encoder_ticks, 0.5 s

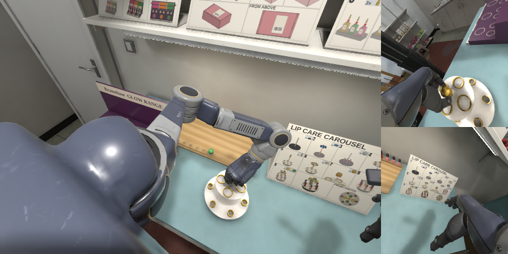R joints -32 43 20 113 -23 -115 -5, 480 -117 376, 0 0 -100, 100 0 0, 96, tips 15 -12 123, 21 106 124, 4 106 125, -13 107 122, -28 104 102. L joints 31 77 -103 75 103 -104 -143, 399 187 196, 0 -1 -100, 99 -17 0, 13, tips 15 -28 124, 15 -66 125, 7 -45 63, -10 -43 55, -22 -42 50. Torso joints 744. Base. Head 51 46. Camera 86 62 787, 44 54 -72, 77 -63 0
1683,2538,2272,3339,1782,741,1996,96,15,-12,123,21,106,124,4,106,125,-13,107,122,-28,104,102,2405,2925,877,2904,3217,863,416,13,15,-28,124,15,-66,125,7,-45,63,-10,-43,55,-22,-42,50,744,0,0,2048,2624,2567

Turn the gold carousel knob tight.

1683,2537,2272,3339,1782,742,1996,96,15,-12,123,21,106,124,4,106,125,-13,107,122,-28,104,102,2385,2931,870,2915,3187,845,357,0,17,-43,120,18,-50,120,7,-45,63,-10,-43,56,-21,-41,51,744,0,0,2048,2623,2567
